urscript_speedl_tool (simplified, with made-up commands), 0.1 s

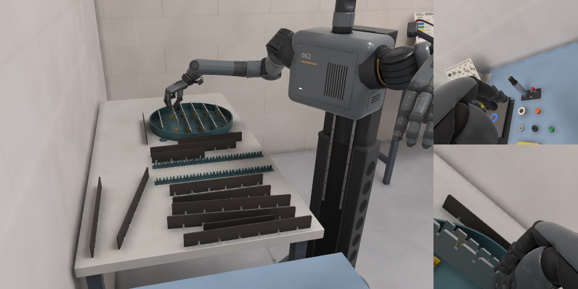R -214 628 1701, -15 99 -5, -95 -16 -27, 0, tips 16 39 123, 24 54 125, 6 53 125, -14 43 56. L 363 271 629, 0 100 -1, 68 1 74, 96, tips 17 13 122, 29 -106 123, 6 -107 125, -18 -107 121. Base. Camera 725, 0 44 90, 100 0 0

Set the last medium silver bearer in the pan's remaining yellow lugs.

right: speedl(in_tool([0.000, -0.009, 0.014, -0.10, 0.01, 0.09]), a=5)
right: rq_move(255)
right: set_thumb([0.000, 0.000, 0.000])
right: set_index([0.000, 0.000, 0.000])
right: set_middle([0.000, 0.000, 0.000])
right: set_ring([0.000, 0.000, 0.000])
left: speedl(in_tool([0.000, 0.000, 0.000, 0.00, 0.00, 0.00]), a=5)
left: rq_move(0)
left: set_thumb([0.000, 0.000, 0.000])
left: set_index([0.000, 0.000, 0.000])
left: set_middle([0.000, 0.000, 0.000])
left: set_ring([0.000, 0.000, 0.000])
set_base([0.000, 0.000, 0.00])
